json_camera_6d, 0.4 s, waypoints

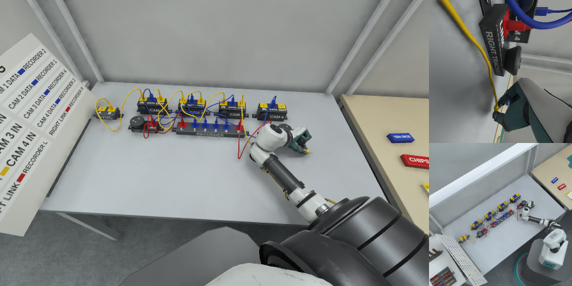R 355 26 742, 74 60 30, 37 -74 57, 0, tips 16 36 124, 16 57 126, 7 45 63, -10 42 57, -22 41 52. Base. Head -29 50. Camera 1402, 3 -60 -80
{"arm": {"position": [0.355, 0.026, 0.742], "rotation": [-0.565, 0.307, 0.766, 0.369, -0.737, 0.567], "gripper": 0.000, "thumb": [0.016, 0.036, 0.124], "index": [0.016, 0.057, 0.126], "middle": [0.007, 0.045, 0.063], "ring": [-0.010, 0.042, 0.057], "little": [-0.022, 0.041, 0.052]}, "base": [0.000, 0.000, 0.000], "head": [-0.499, 0.867]}

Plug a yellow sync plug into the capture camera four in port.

{"arm": {"position": [0.355, 0.018, 0.733], "rotation": [-0.565, 0.307, 0.766, 0.369, -0.736, 0.567], "gripper": 0.000, "thumb": [0.017, 0.044, 0.122], "index": [0.017, 0.047, 0.123], "middle": [0.007, 0.045, 0.064], "ring": [-0.010, 0.043, 0.056], "little": [-0.021, 0.041, 0.052]}, "base": [0.000, 0.000, 0.000], "head": [-0.500, 0.867]}
